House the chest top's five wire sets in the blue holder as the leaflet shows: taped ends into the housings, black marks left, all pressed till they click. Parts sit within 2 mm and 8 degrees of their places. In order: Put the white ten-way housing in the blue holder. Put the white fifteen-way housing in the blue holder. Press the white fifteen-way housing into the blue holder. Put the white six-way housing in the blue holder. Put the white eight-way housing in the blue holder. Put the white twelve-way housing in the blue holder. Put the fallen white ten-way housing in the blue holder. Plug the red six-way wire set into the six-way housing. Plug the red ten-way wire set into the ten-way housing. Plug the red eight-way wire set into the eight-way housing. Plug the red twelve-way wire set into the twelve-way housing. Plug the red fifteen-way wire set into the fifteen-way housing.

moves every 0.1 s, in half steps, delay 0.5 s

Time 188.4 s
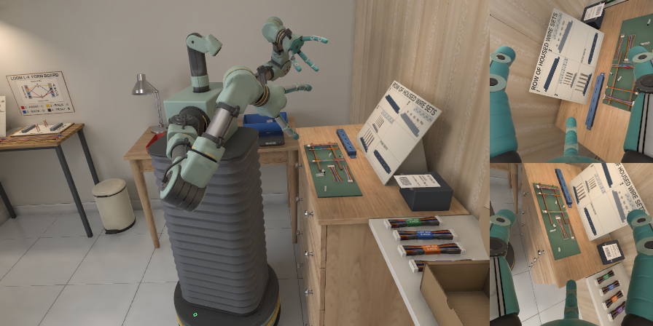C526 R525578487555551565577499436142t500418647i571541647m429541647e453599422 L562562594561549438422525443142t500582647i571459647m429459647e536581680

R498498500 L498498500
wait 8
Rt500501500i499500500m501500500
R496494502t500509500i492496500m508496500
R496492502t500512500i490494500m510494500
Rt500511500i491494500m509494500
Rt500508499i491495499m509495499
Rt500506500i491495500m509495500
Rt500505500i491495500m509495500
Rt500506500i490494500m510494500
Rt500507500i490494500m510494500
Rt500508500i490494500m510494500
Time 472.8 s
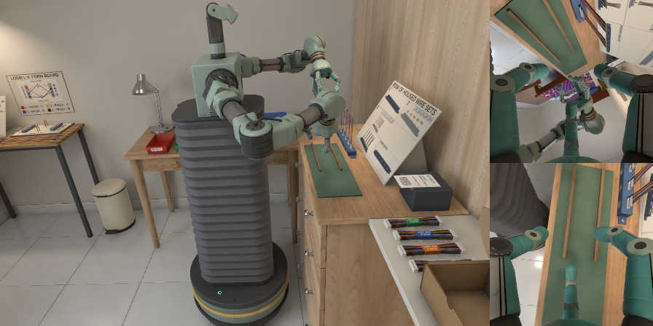C526 R560626540503578563591523466067t500459647i536521647m465520647e499589466 L576600598508578438600491502066t500541646i536479646m464479646e557583697

done
